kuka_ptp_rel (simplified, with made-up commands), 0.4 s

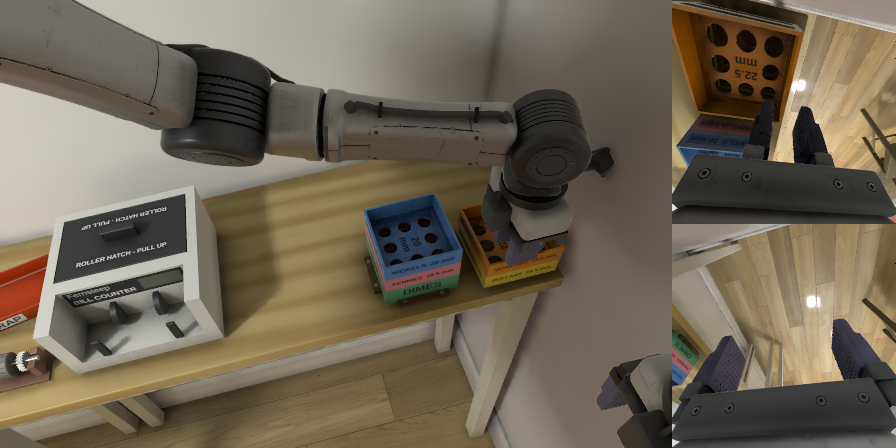R joints 45 3 -63 70 40 -92 55, 517 29 172, 0 0 -100, 0 -100 0, 94. L joints 27 26 -31 72 35 -86 19, 530 305 97, 0 0 -100, 3 -100 0, 24. Torso joints 618. Camera 294 -33 620, 3 64 -77, 98 -18 -11

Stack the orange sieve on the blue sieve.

L: PTP_REL {A1 1.21, A2 -1.09, A3 -0.30, A4 -3.15, A5 -0.30, A6 1.33, A7 -1.02}
